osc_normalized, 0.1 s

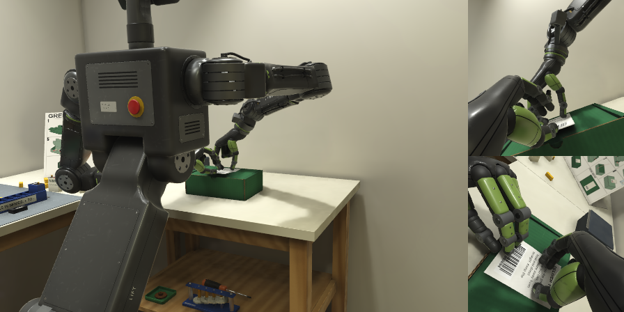R 437 8 889, -8 -4 -100, -2 100 -4, 30, tips 15 24 124, 24 70 125, 6 69 125, -10 41 66, -21 39 59. L 355 7 906, 79 -32 -52, -57 -8 -82, 18, tips 15 -30 124, 23 -64 125, 6 -63 125, -10 -40 66, -21 -39 59. Base. Camera -774 -676 1184, 87 47 -18, 47 -88 -3

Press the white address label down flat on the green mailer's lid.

[0.000, 0.000, 0.000, 0.000, 0.000, 0.000, 0.28, 0.000, 0.000, 0.000, 0.000, 0.000, 0.000, 0.000, 0.000, 0.000, 0.000, 0.000, 0.000, 0.000, 0.000, 0.000, 0.000, 0.000, 0.000, 0.000, 0.000, 0.000, 0.62, 0.000, 0.000, 0.000, 0.000, 0.000, 0.000, 0.000, 0.000, 0.000, 0.000, 0.000, 0.000, 0.000, 0.000, 0.000, 0.000, 0.000, 0.000]
